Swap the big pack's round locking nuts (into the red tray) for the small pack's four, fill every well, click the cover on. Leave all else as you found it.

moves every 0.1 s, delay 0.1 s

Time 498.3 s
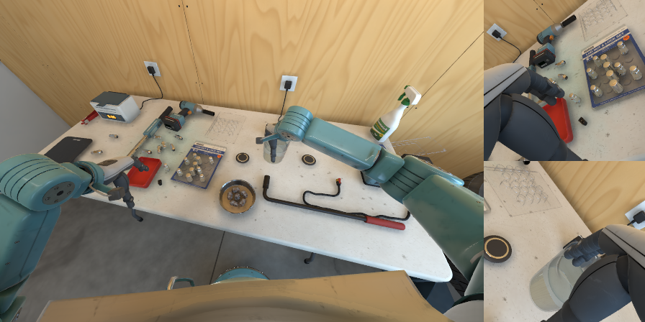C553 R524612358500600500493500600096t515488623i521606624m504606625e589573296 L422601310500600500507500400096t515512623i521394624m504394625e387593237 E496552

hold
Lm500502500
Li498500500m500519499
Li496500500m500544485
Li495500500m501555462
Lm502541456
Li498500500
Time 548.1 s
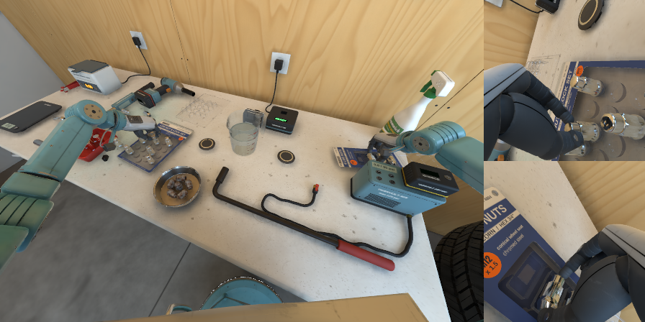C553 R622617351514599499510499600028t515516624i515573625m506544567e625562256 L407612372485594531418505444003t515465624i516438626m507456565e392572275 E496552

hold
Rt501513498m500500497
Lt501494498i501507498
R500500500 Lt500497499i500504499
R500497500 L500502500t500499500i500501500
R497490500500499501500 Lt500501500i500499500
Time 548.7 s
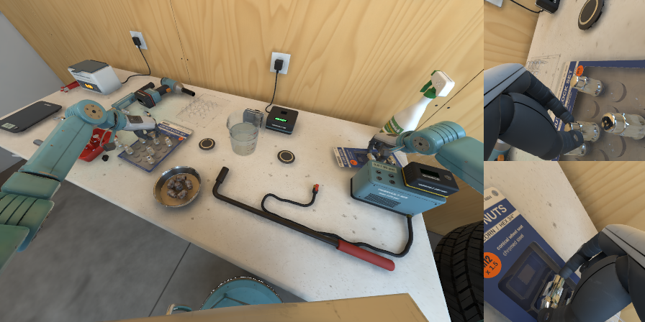C553 R622617351514599499510499600028t515516624i515573625m506544563e625562256 L407612372485594531417505444003t516465624i516439626m507456565e392572275 E496552

R491481499500497502500 Lt500502500i500498500
R481475497501494504500m500501500 L500498500t500502500i500498500
R468474495502491506500t500504500i500496500 L500493500t500503500i500497500
R458476493502489508500t500504500i500496500 L503488499501501499500t500505500i500496500m500500502
R460482494502489509500t499498502i499503502m500499511e504489496 L507486497501502497500i500498500m500501505
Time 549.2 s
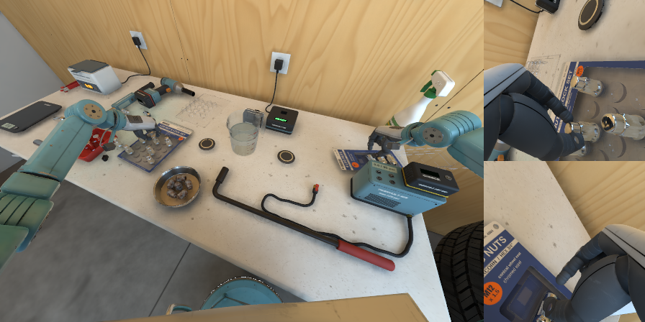C553 R614608350508600502502498600010t516528623i516561623m506545563e627557254 L407611372485594531418505444008t515468624i516436626m507456565e392572275 E496552

R478492496t499500502i499501502 Lm500500504
R494498499500498502500t499501501i499500501 Li499500500m500499504
Rt500505500i500496500 L500501500m499499503
Rt500506500i500495500
R500500500t500505500i500496500 Lm500500502
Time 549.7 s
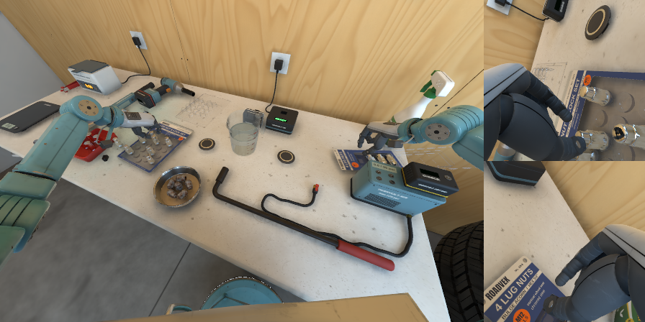C553 R603603348500600504492496600008t515530624i515561625m506544574e628555253 L409608371488594532417508445013t515472624i515433626m507456571e391572274 E496552

Rt500504500i501495500
Rt500504500i501495500 Lm500500502
Rt500504500i501495500
Rt500499500i500499500 Lm500501501
R507503500499501498500t500492500i499511500
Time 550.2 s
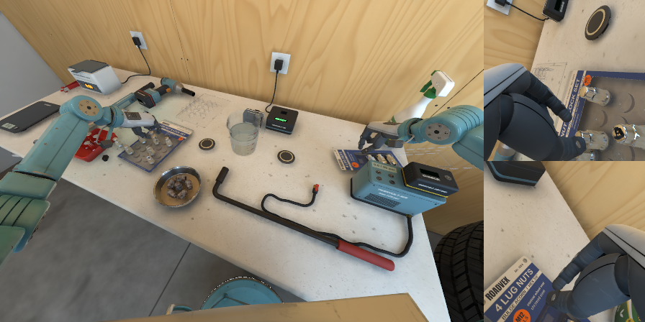C553 R603603348500600504492496600000t515537624i517554626m506544574e628555254 L409608371488594532417508445013t515472624i515433626m506456574e391572275 E496552

R515506500499503496500t500486500i499517500
R527511501498505494500t500483500i499520500
R536515502497506492500t500482500i499519500
R534515502497506493500t500486500i499514500
R525511501497505494500
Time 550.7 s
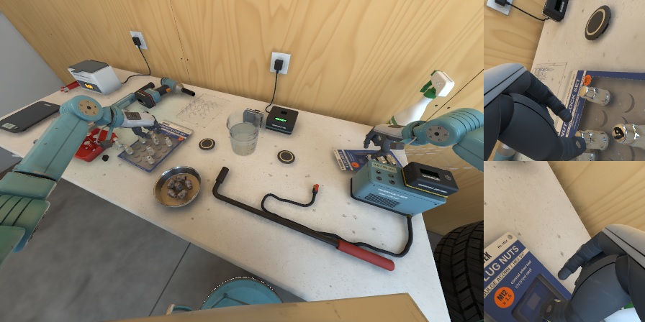C553 R614607349509600500498500600025t515519625i515574626m506544574e628555254 L409608371488594532417508445012t515472624i515433626m506457574e391572275 E496552

R514506500
R505502500
hold
hold
R500505499500498498500
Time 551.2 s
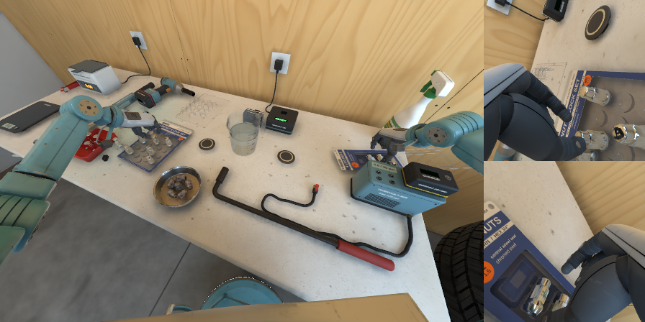C553 R621610349514599497503502600037t515511625i515582626m506544574e627557255 L409608371488594532417508445012t515472624i515433626m506457574e391572275 E496552

R500510499500496497500
R500515499500495498500
R501517500500496499500
R502514500500498499500
R501509500
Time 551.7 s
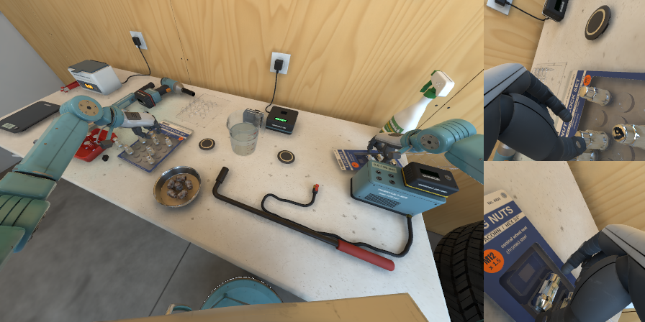C553 R622617348517599498496503600037t515511625i515582626m506544574e626559255 L409608371488594532417508445012t515472624i515433626m506457574e391572275 E496552

hold
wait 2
Rt500504500i500498500
Rt500506500i500496500
hold
R501503500t501505500i501495500
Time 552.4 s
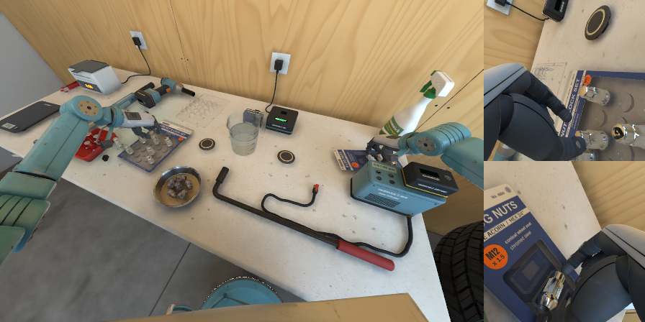C553 R622618349518598498496503600035t514512624i515580626m506544574e626559255 L409608371488594532417508445012t515472624i515433626m506457574e391572275 E496552

Rt501505500i500495500
Ri500498500
Ri500500499
Rt501505500
Rt501505500
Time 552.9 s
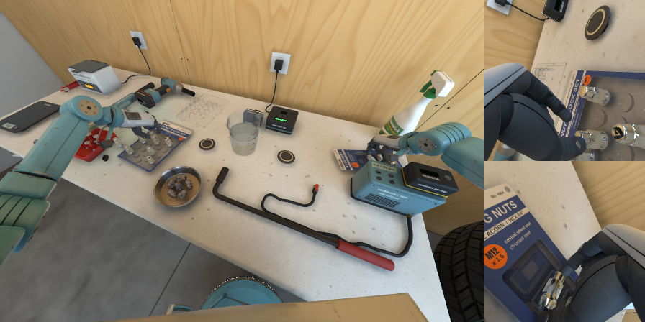C553 R622618349518598498496503600033t514513624i515578625m506544574e626559255 L409608371488594532417508445012t515472624i515433626m506457574e391572275 E496552

Rt501505500
Rt501505500i500500501
Rt501505500
Rt501505500
Rt501505500
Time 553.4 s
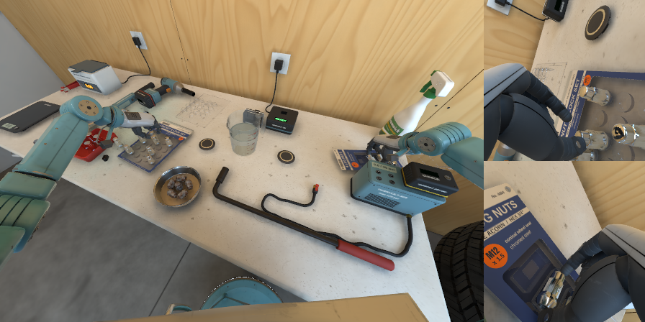C553 R622618349518598498496503600031t514515625i515579626m506544574e626559255 L409608371488594532417508445012t515472624i515433626m506457574e391572275 E496552

Rt501502500i500497500
Rt502506499i501493499m500500499
Rt502510499i501490499m500500497
Rt502511498i501490498
Rt501511499i501489499m500500497
R500503499t501511499m500500497
Ri501489499m500500497
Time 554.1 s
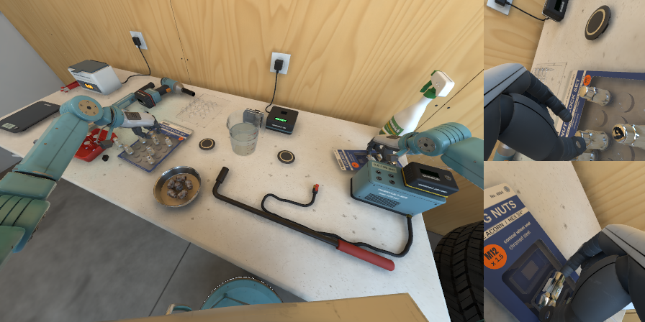C553 R622618349518598499496502600027t514518624i515576625m506544570e626559255 L409608371488594532417508445012t515472624i515433626m506457574e391572275 E496552

Rm500500497
hold
Rm500500497
hold
Rm500500497
hold
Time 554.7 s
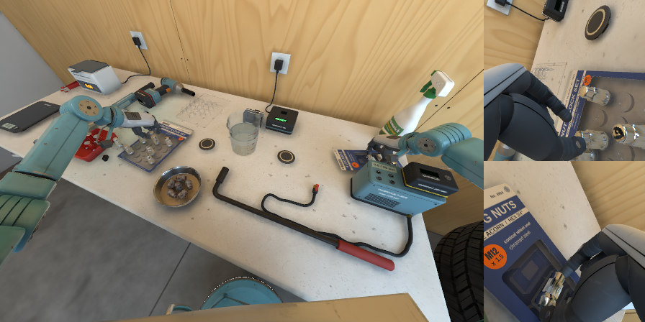C553 R622618349518598499496502600027t514518624i515576626m507544565e626559255 L409608371488594532417508445012t515472624i515433626m506457574e391572275 E496552

hold
R500501499m500501499 L512496494502503496500t500503500i500497499
R500498499 L525492488503506491500
R500493499 L535489483504509487500t500503500i500498500
R499488500 L540488481504510485500
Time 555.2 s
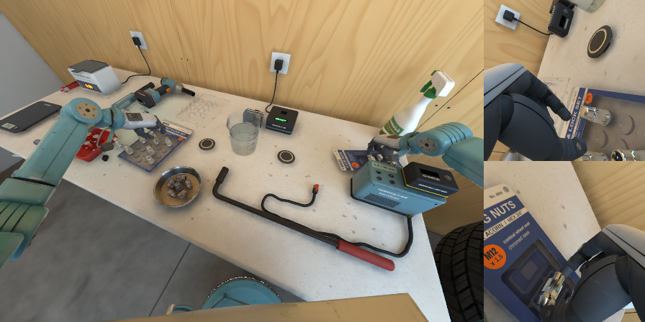C553 R622617348518598498496502600024t514521624i515574625m506545563e627559254 L416605368498593536415517451016t515475624i515431625m506457574e390574272 E496552

R493483499500498502500t501510498i501490498 L542487480504511484500
R486479498500496504500t501508499i501492499 L543487480504511484500
R474479497500493507500 L543487480503512484500
R464482496500491510500t500494502i499505502m500500502 L541488481502512484500
R474489497500493508500t500498502i499501502m500499511 L526493489501507490500
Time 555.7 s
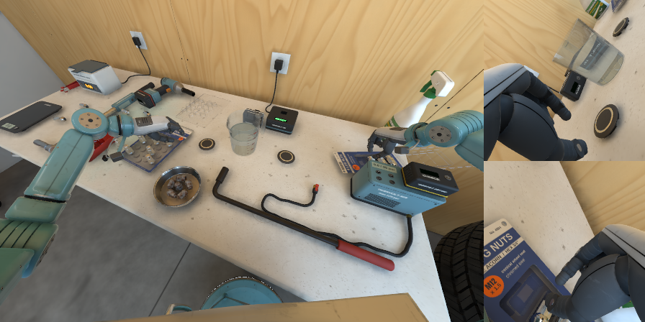C553 R611606347508600500486501599006t516532623i516562624m507545563e628554253 L443597356535585538416547472017t515476624i515431626m506457574e393583266 E496552

R490497499t499500501 L509498496
Rt500505500i500495500 L501500500500501499500
Rt500506500i501494500
Ri501494500
R500500500t500504500i501494500 L500500500
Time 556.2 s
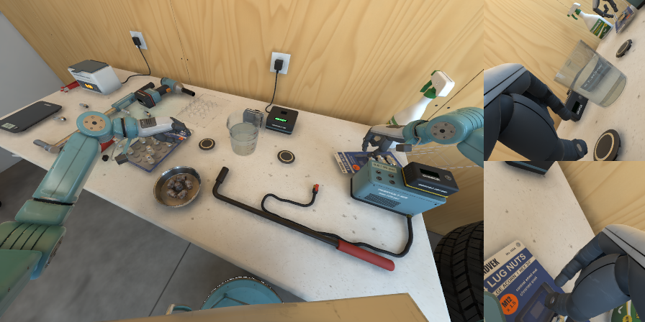C553 R608606347505600500484501599001t516535624i516559626m507544574e628554253 L445597355539584538417550475017t515476624i515431626m506457574e394584266 E496552

Rt499504500i500494500
Rt499504500i500494500
Rt500500501i500500501
Rt500486503i499517503
Rt500470502i498534502
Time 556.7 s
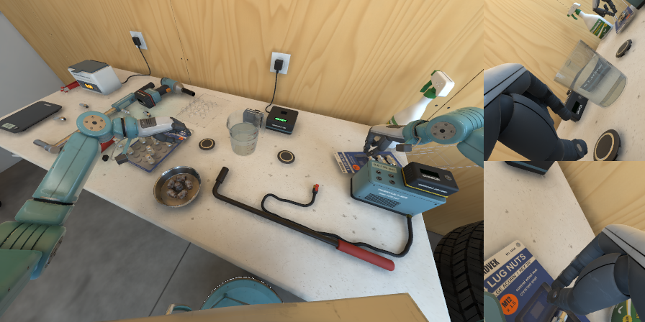C553 R608606347505600500484501599000t515538625i516554626m507544574e628554253 L445597355539584538417550475017t515476624i515431626m506457574e394584266 E496552

Rt501463500i499544498
Rt501466497
Rt501477496
Rt500486497i501510497
Ri500506498
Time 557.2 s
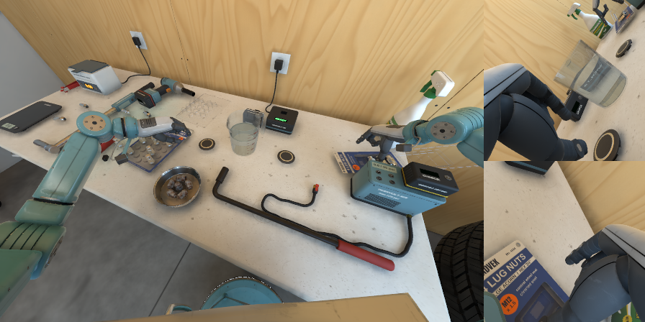C553 R608606347505600500484501599066t516491624i515601625m507544574e628554253 L445597355539584538417550475017t515476624i515431626m506457574e394584266 E496552

hold
hold
R501500500500504500500i500498501
R503501500500509500500t500506501i500492501
R504501500500514500500t500511501i500488501
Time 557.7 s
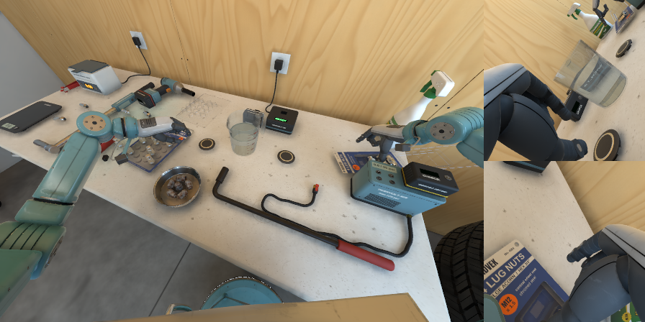C553 R609606347505600499490501599068t516490624i515601625m507544574e628554253 L445597355539584538417550475017t515476624i515431626m506457574e394584266 E496552

R505501500501518500500t500513501i500488499
R505501500501520501500t500511498i500488491
R505501500501520501500t499510492i500487484
R505501500500520500500t500513484i501489485
R506502499500520500500t500510485i501491491
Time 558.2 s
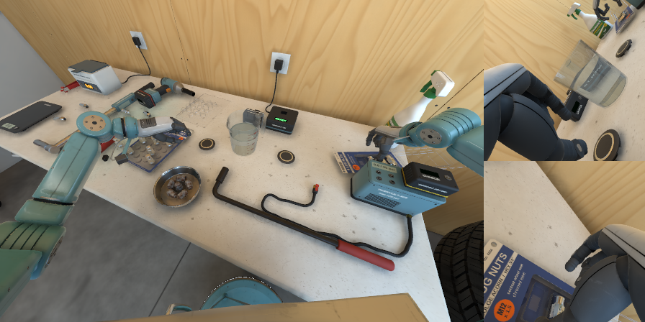C553 R611606347504600499526500597036t515510617i516578611m507544574e627557254 L445597355539584538417550475017t515476624i515431626m506457574e394584266 E496552

R506502499501519500500t501510490i501495497
R506501500501519500500t500504496
R505501500500520500500i500497499
R505501500500520500500t500505499i500497500
R505501500500520500500t500502499i500498499
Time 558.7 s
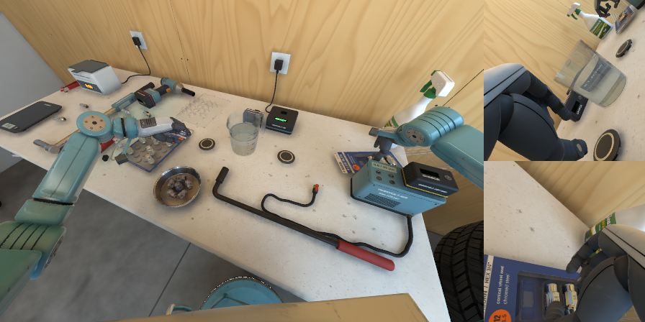C553 R614607346502600499559500581024t516519607i517572608m507544574e624563258 L445597355539584538417550475017t515476624i515431626m506457574e394584266 E496552

R505502500500519500500i500499500
R505502500501519500500i500499500
R505502499501520500500t501503499i501495499m500500498
R506501499500520500500t501501500i500500501m500500501
R506501500500519500500t501502500i500501500m500500501
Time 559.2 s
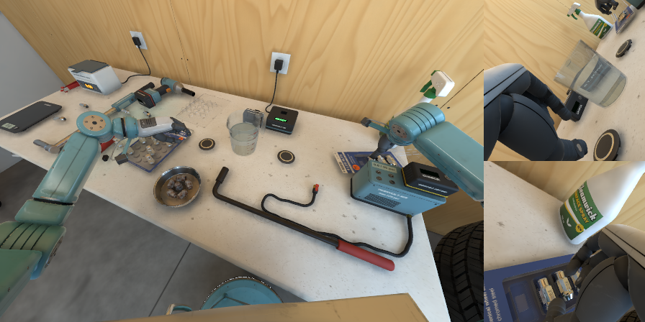C553 R617608346501600499582499557019t516522606i517568607m507544573e620567262 L445597355539584538417550475017t515476624i515431626m506457574e394584266 E496552

R505501500500519500500
R505502499500520500500
R505502500500520500500
R505502500501519500500
R505503500501518500500e491501512
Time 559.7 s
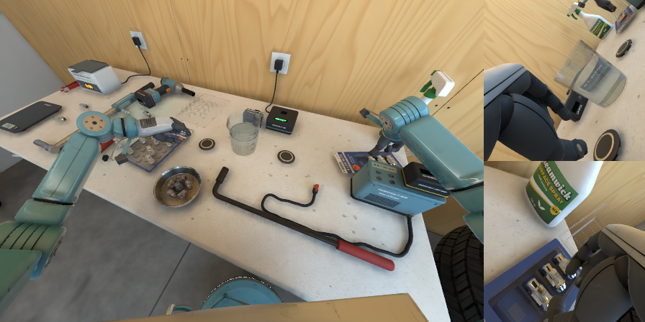C553 R620609346500600500598500520019t517523606i517571607m507544574e613572271 L445597355539584538417550474017t515476624i515431626m506457574e394584266 E496552

R505504499500517500500
R503507500500511500500
R501509500500505500500
R500506500500502500500
hold
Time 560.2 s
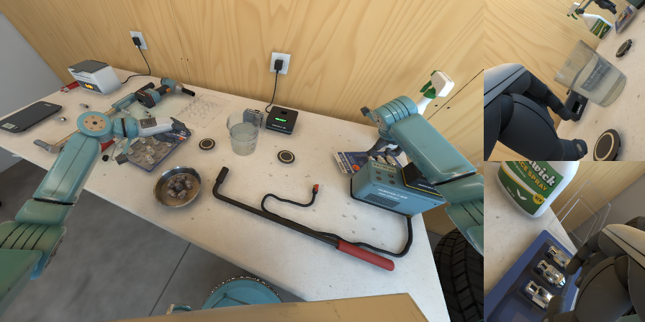C553 R621612346500600500600500502019t517523606i517571607m507544574e610573274 L445597355539584538417550475017t515476624i515431626m506457574e394584266 E496552

hold
hold
Re504496500
Re509488500
Re511482501
Re510480501
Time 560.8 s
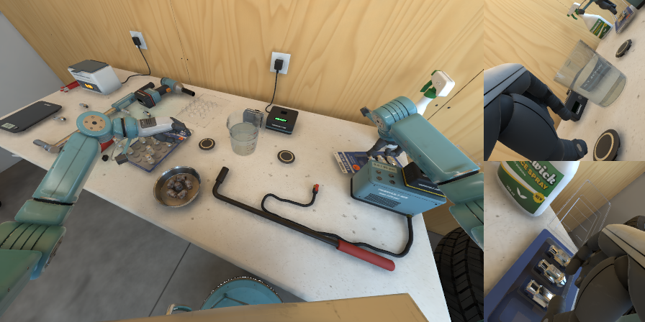C553 R621612346500600500600500502019t517523606i517571607m507544574e612571274 L445597355539584538417550474017t515476624i515431626m506457574e394584266 E496552

Re509480501
Re508480502
Re507481502
Re506482502
Re505482503
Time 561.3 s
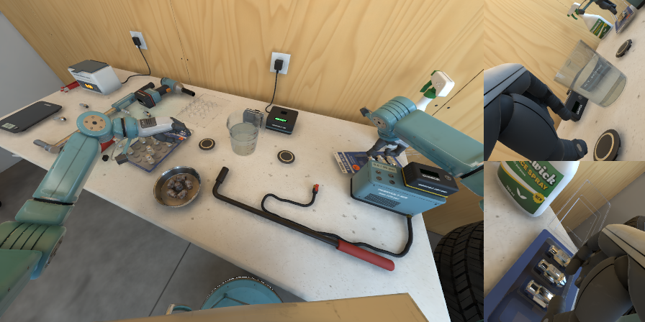C553 R621612346500600500600500502019t517523606i517571607m507544574e617558275 L445597355539584538417550475017t515476624i515431626m506457574e394584266 E496552

Re504482503
Re503483503
hold
hold
hold
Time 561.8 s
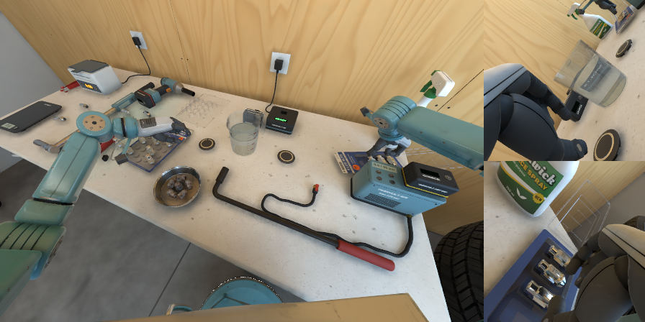C553 R621612346500600500600500502019t517523606i517571607m507544574e618552276 L445597355539584538417550475017t515476624i515431626m506457574e394584266 E496552

hold
R500504503t500502500i500499500
R500510507i500498500m500500499
R499515510500501500500m499500500
R499518510
R499517507t500503499i500497499m500500498
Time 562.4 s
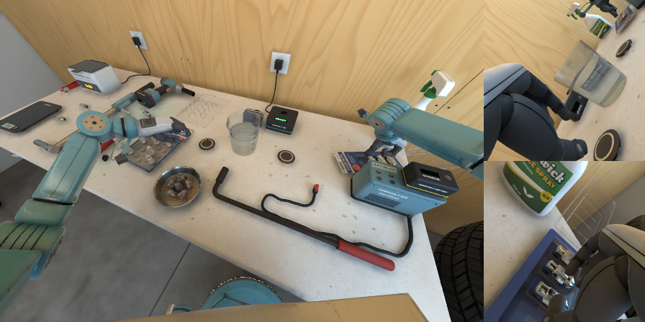C553 R621615349500600500600500502017t517525606i517569607m506544574e616554279 L445597355539584538417550475017t515476624i515431626m506457574e394584266 E496552

R500514503t500499500i500500501m501500500
R500510501t500501500i500498500m500500499
R500507500t500500501i500500501m500500501
R500507500t500501500i500499500
Rt500503499i500497499m500500497
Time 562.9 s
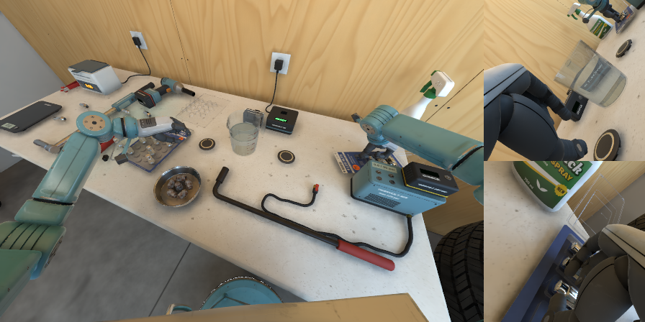C552 R622621351501600500600499501014t517526606i517567607m506544573e613557281 L445597355539584538417550475017t515476624i515431626m506457574e394584266 E496552

Rt500500501i500500501m500500501
R499506498t500500501
R499505498m500500502
R499503498i499501502
R500501498e502496499
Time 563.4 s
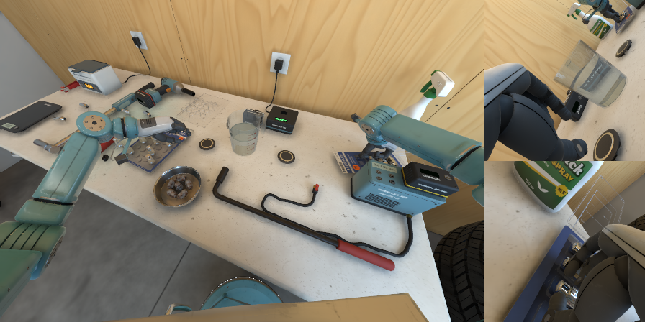C553 R621621351501600500600499501013t517527607i517567607m506544574e613557281 L445597355539584538417550475017t515476624i515431626m506457574e394584266 E496552

R500497495500500499500
R499495492500500495500
R499496491500500493500
R498500491500500492500i500499499
R499504493500500494500
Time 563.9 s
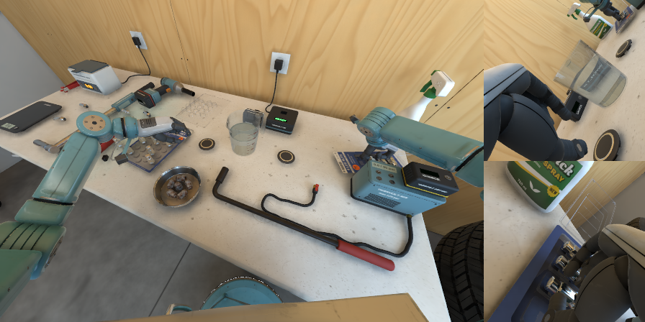C553 R621620348509600500600491502014t517527607i517568609m506544574e614556280 L445597355539584538417550475017t515476624i515431626m506457574e394584266 E496552

R499506496500500497500
R500506499
R500504500
R500502500
hold
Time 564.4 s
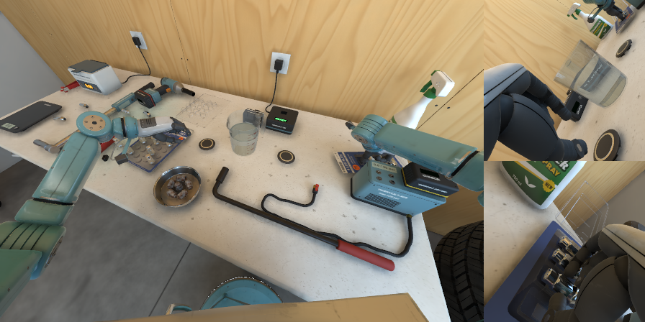C553 R621622346514599501599486502014t517527607i517567608m506544574e614557280 L445597355539584538417550475017t515476624i515431626m506457574e394584266 E496552

hold
Rt501505500i501495500
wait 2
Ri501495500
Ri500495500
Rt500498499i500499500
